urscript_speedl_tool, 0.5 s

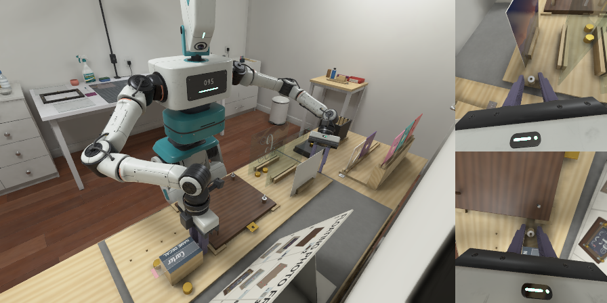R -67 603 417, 0 100 0, 66 0 -75, 31. L 415 598 820, -32 73 -60, -88 1 48, 38. Base. Camera 626, 2 53 85, 100 -3 0

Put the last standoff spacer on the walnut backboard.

speedl(in_tool([0.000, 0.000, 0.000, 0.00, 0.00, 0.00]), a=5) # right
rq_move(255) # right
speedl(in_tool([0.000, 0.000, 0.000, -0.01, 0.01, -0.01]), a=5) # left
rq_move(254) # left
set_base([0.000, 0.000, 0.000])
